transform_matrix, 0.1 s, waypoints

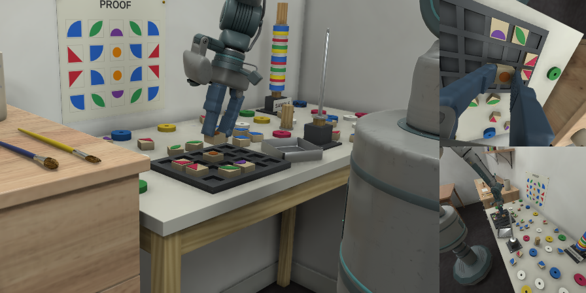R 541 -109 90, 6 29 -96, 17 94 30, 32. Base. Camera -76 704 348, 56 -78 -28, -80 -60 4
matrix: -0.983 0.172 0.061 0.541 0.183 0.940 0.290 -0.109 -0.007 0.296 -0.955 0.090; gripper: 0.032
base: 0.000 0.000 0.000

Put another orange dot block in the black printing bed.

matrix: -0.991 0.125 0.037 0.510 0.131 0.948 0.290 -0.120 0.001 0.293 -0.956 0.068; gripper: 0.000
